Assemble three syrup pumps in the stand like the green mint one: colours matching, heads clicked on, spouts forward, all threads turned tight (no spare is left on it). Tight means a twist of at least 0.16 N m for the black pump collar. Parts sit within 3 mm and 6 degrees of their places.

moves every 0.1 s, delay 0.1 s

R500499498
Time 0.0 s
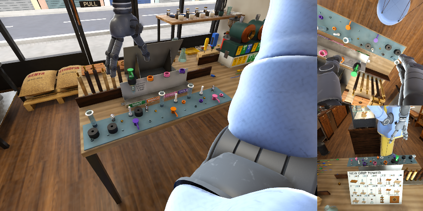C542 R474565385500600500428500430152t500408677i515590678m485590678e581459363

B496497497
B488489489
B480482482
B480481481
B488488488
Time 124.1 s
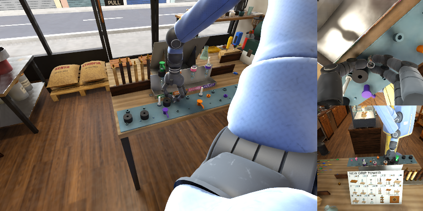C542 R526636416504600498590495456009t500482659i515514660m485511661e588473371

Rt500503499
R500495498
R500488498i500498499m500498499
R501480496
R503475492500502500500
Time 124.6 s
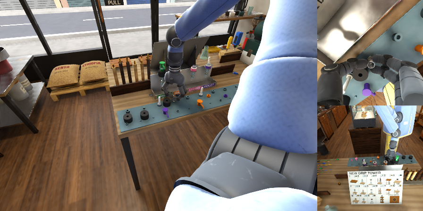C542 R526634416504600498590496456007t500483659i515514660m485512660e588472370

R508469489500510500500
R514462488500522500500e522486476
R519458492500533500500i500497499
R522458498500539499500t500503499m500497499
R524462506499541499500
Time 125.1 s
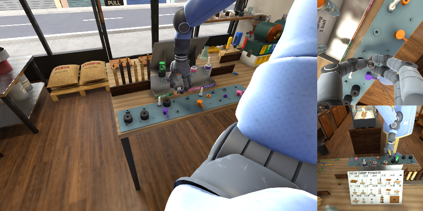C542 R533616412502600497568497427007t500483659i515514660m485512660e599464358

R524466512499542499500
R524471517499542499500
R524474520499542499500e515505492
R523477522499541500500e512507496
R522479524500542499500
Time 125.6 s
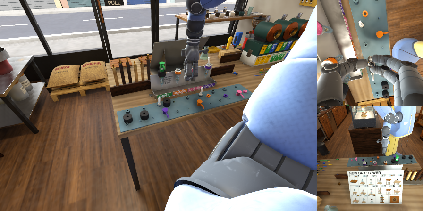C542 R545600420500600495499495400007t500483659i515514660m485511661e611464348

R522481527500542499500
R522484530500542499500
R521486533500541500500
R519488537500541499500
R517492541500540499500
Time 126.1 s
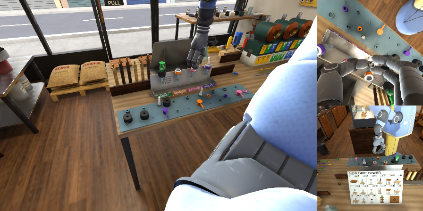C542 R556592436496600496431494428007t500483659i515514660m485511661e617470349

R513496544500537499500
R509501541500526500500
R502504535501513500500
R499506524
R497507511501500499500
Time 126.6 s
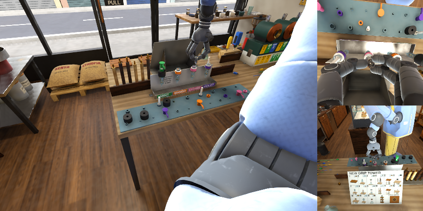C542 R561593457495600497405494468007t500483659i515514660m485511661e612477360

R499506501
hold
hold
hold
R499498499
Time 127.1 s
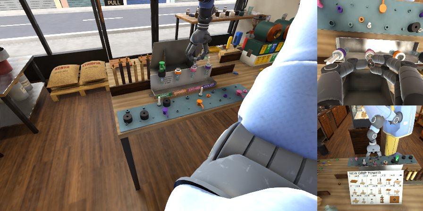C542 R561595459496600497406495468007t500483659i515514660m485511661e610479362

hold
hold
hold
R500502499501500499500
R500506499
R499507499
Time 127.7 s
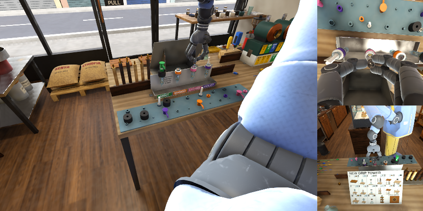C542 R561596459497600498406496467007t500483659i515514660m485511661e610479363

R499505498
R500503498
R500504498e497503505
R500507498
R500510498
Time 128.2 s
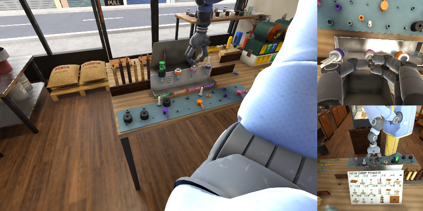C542 R561600459497600498406496467007t500483659i515513660m485511661e610480364

R500507499
hold
hold
hold
hold
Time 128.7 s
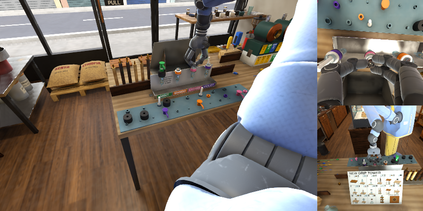C542 R561603459497600498406496467007t500483659i515513660m485511661e610481364

Rt500502499i500498499m500498499
R500499498t500501500i500499500m500499500
R500499498t500499500i500501500m500501500
Rt500498500i500502500m500502500
Rt500496500i500504500m500504500
Rt500496500i500505500m500505500
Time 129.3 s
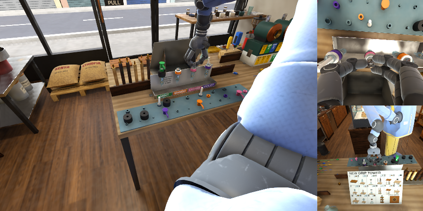C542 R561603459497600498406496467010t500481659i515515660m485513661e611482364

Rt500492500i500509500m500511500
Rt500495499m500509499
hold
Ri500501500
R500497499
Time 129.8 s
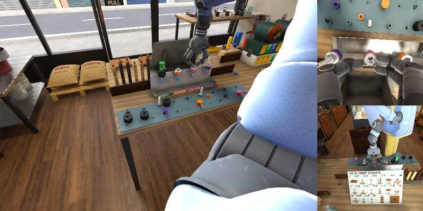C542 R561603459497600498406496467027t500474658i515524661m485524660e611482364

R500489499
R500480498
R500470498
R500465498
R500467498
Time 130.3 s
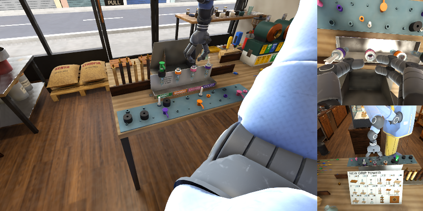C542 R561594459497600498405496468028t500474658i515524660m485524660e610478362

R499473498
R500484499
hold
hold
hold
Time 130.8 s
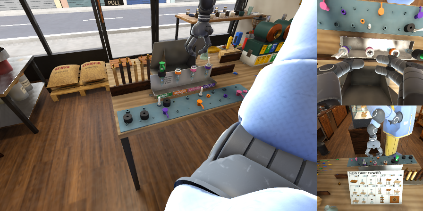C542 R561585460497600498406496468028t500474658i515524660m485524660e607473360

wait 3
Rt500500501
Rt500493508i500508507m500508507
Rt500476517i500528517m500528518
Rt500451519i500551518m500551519
Rt500449511i500555509m500554509
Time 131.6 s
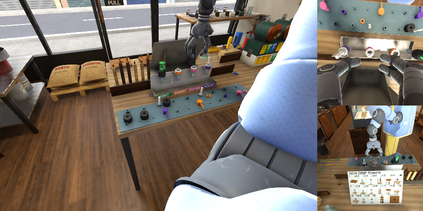C542 R561586459497600498406496467063t500457672i515543674m485543675e607473360

Rt500466501i500536500m500536500
Rt500481496i500516497m500517497
hold
hold
R500495497t500505500i500496500m500496500
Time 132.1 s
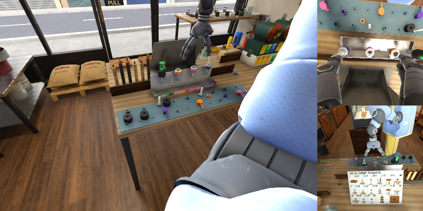C542 R561586459497600498406496467152t500409677i515589678m485590678e607473360

R501493495t500513500i500488500m500488500
R503493491t500512500
R505497487t500509499i500490499m500490499
R506501484t500506499i500490499m500490499
R507505482t500506500i500489500m500489500
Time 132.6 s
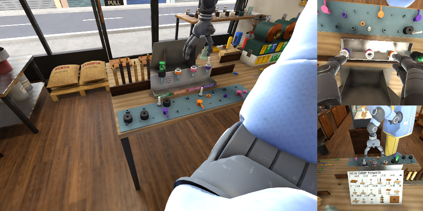C542 R562584456497600498406496467129t500424677i515575678m485575678e610472357

R508508480499500501500t500506500i500488500m500488500
R509511478t500507500i500488500m500488500
R509514478499500501500t500508500i500488500m500489500
R509518477499500501500t500508500i500488500m500488500
R509521477498500501500t500508500i500488500m500488500
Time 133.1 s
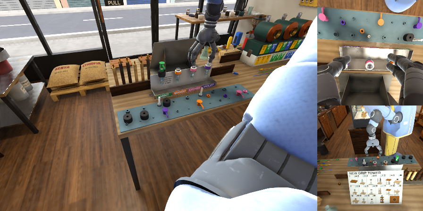C542 R566591446495600497406494467100t500434676i515556678m485557678e620476352

R509522479498500501500t500509500i500488500m500488500
R507523482499500502500t500509500i500488500m500488500
R506524484499500502500t500509500i500488500m500488500e514515498
R505524486t500509500i500488500m500488500
R504522489t500512500i500488500m500488500
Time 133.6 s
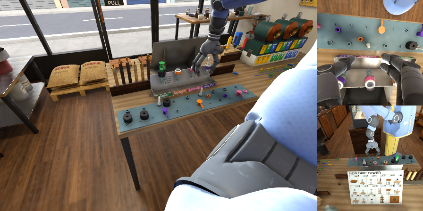C542 R570603437492600495406491468068t500448677i515538678m485539678e629483348

R502521492499500501500t500512500i500488500m500488500
R502518494t500512500i500488500m500488500
R502516496t500512500i500495500m500494500
R501513497t500512500i500496500m500495500
R500511498t500512500i500498500m500497500
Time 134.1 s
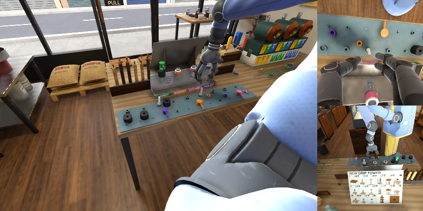C542 R571614434491599494406490468034t500466677i515523678m485523678e633488349

R500508498t500501500
R500506498t500502499i500495499m500495499
R500503499t500501500i500499500m500499500
Rt500505499i500498499m500498499
Rt500506499i500498499m500498499
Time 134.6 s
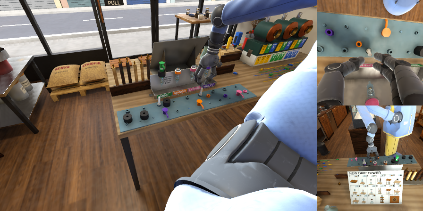C542 R571618434491599494406490468023t500474676i515519678m485519678e633491351

Rt500501500i500501500m500501500
R500499498t500501500i500499500m500499500
Rt500501501i500502501m500502501
Rt500501500i500500501m500501500
Rt500501501i500502501m500502501
hold
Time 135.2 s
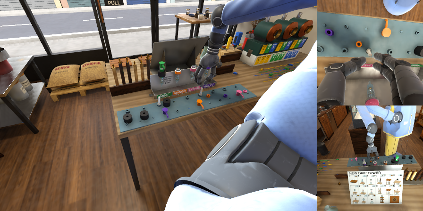C542 R571619433491599494406490468019t500478677i515520678m485520678e633491351

Ri500501500m500501500
hold
R500499499
R499505498
R499512498
R499518498
R499519498
R500515498
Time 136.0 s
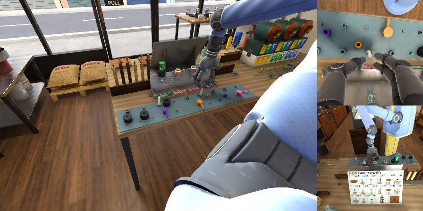C542 R571624433491599494406490468019t500478677i515520678m485520678e634494352

R500510499
hold
R500500498
hold
hold
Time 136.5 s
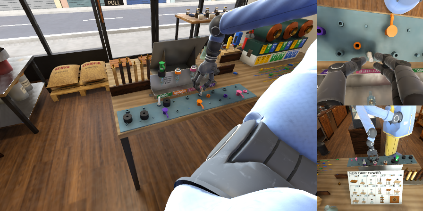C542 R571629433491599494406490468019t500478677i515520678m485520678e634497354

hold
Rt500506500i500494500m500495500
hold
Rt500506500i500494500m500495500
Rt500506500i500494500m500495500
Rt500506500i500494500m500495500
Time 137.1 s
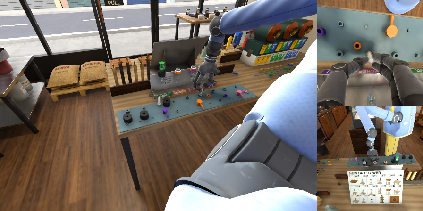C542 R571629433491599494406490468009t500484677i515515678m485516678e634497354

Rt500501500i500499500m500495500
Rt500500499m500495500
Rt500503499i500497499m500498500
Rt500508497i500493497m500498498
Rt500513495i500489496m500495497
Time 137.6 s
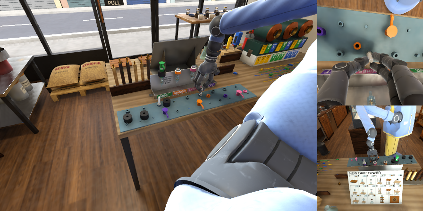C542 R571629433491599494406490468002t500486677i515513679m485509678e634497354

Rt500515493i500486494m500492496
Rt500513494
R500495499
R500488499i500485494
R499478500m500498499
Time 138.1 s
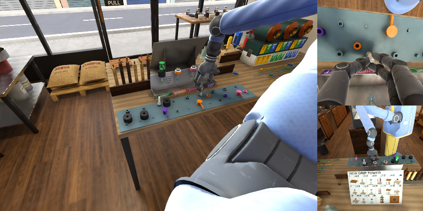C542 R571629433491599494406490468000t500490676i515513679m485504675e634497354

R499470500
R497461504
R495452510499500500500e486480500
R493448517e479478505
R490448523499500501500e474479510
